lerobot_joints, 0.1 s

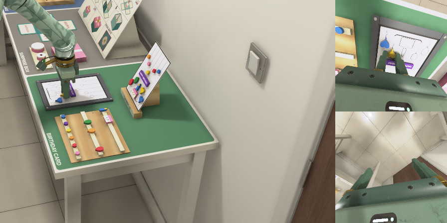R joints 105 54 -71 87 -148 146 155, 537 -355 1045, 0 0 -100, 0 100 0, 110. L joints 35 122 -74 105 130 -48 18, 218 625 847, 0 -1 -100, -49 87 -1, 22. Torso joints 249. Base. Camera 675 -858 1941, -5 80 -60, 99 14 10
{"right_j1.pos": 104.6, "right_j2.pos": 54.0, "right_j3.pos": -70.7, "right_j4.pos": 86.9, "right_j5.pos": -147.8, "right_j6.pos": 145.9, "right_j7.pos": 154.9, "right_grip.pos": 100, "left_j1.pos": 34.7, "left_j2.pos": 122.3, "left_j3.pos": -74.0, "left_j4.pos": 105.4, "left_j5.pos": 130.5, "left_j6.pos": -48.3, "left_j7.pos": 17.6, "left_grip.pos": 20, "t1.pos": 248.7, "forward.pos": 0.0, "left.pos": 0.0, "turn_left.pos": 0.0}

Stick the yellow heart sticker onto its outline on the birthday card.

{"right_j1.pos": 104.6, "right_j2.pos": 54.0, "right_j3.pos": -70.7, "right_j4.pos": 86.9, "right_j5.pos": -147.8, "right_j6.pos": 145.9, "right_j7.pos": 154.9, "right_grip.pos": 100, "left_j1.pos": 34.4, "left_j2.pos": 121.3, "left_j3.pos": -74.3, "left_j4.pos": 105.0, "left_j5.pos": 129.6, "left_j6.pos": -47.5, "left_j7.pos": 17.8, "left_grip.pos": 16, "t1.pos": 248.7, "forward.pos": 0.0, "left.pos": 0.0, "turn_left.pos": 0.0}
